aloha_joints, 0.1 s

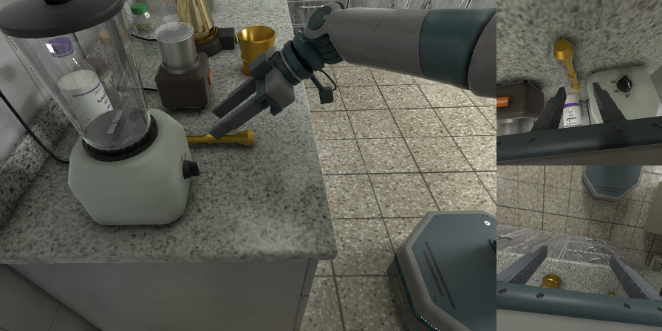R joints 110 45 -92 109 -73 97 -116, 555 -238 270, 0 0 -100, 0 100 0, 128. L joints 86 6 -105 64 -138 56 -99, 900 -9 75, 76 0 -65, 0 100 0, 55. Torso joints 754. Camera 819 467 459, 4 -68 -73, -100 -1 -5
[1.506, 0.104, -1.831, 1.118, -2.416, 0.975, -1.721, 0.43, 1.928, 0.793, -1.612, 1.896, -1.267, 1.690, -2.025, 1.00, 0.754]

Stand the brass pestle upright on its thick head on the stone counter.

[1.472, 0.084, -1.846, 1.073, -2.492, 0.936, -1.677, 0.43, 1.928, 0.793, -1.612, 1.898, -1.267, 1.690, -2.024, 1.00, 0.755]
